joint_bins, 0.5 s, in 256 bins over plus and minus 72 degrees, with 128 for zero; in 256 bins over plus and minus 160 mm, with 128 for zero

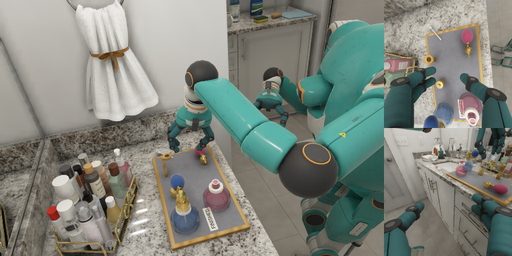R joints 11 6 -12 139 -117 84 -127, 296 30 76, 16 94 -30, 99 -16 1, 91, tips 0 -55 145, 12 54 147, -12 54 147. L joints 76 69 -45 105 -93 88 -117, 513 228 138, 26 -17 -95, -95 -22 -22, 46, tips 0 32 146, 12 -31 147, -12 -31 147. Torso joints 474. Base. Camera 352 873 633, 18 -81 -55, -98 -15 -10

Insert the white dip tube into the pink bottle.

128 128 128 128 128 128 128 185 128 128 128 128 128 128 128 128 128 120 105 124 117 94 97 166 92 128 128 128 128 128 128 128 128 128 128 128 128 128
